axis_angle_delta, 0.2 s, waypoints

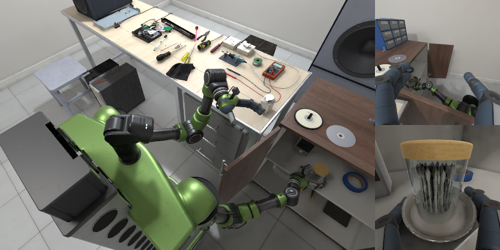R 744 -536 462, 85 -50 -18, -49 -87 10, 106, tips 0 -62 147, 12 60 148, -12 63 147. L 446 -192 968, 10 -96 -24, -99 -11 0, 104, tips 0 62 145, 12 -60 147, -12 -60 147. Camera -48 -347 1583, 41 43 -80, 68 -73 -4

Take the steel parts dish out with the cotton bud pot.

right position: 0.0 0.0 0.0; rotation: 0.91 0.40 -0.10 0.5; gripper: 9.0; thumb: 0.0 0.3 0.0; index: 0.0 -0.2 0.0; middle: 0.0 -0.6 0.1
left position: 0.0 0.0 0.0; gripper: 10.5; thumb: 0.0 0.0 0.0; index: 0.0 0.0 0.0; middle: 0.0 0.0 0.0
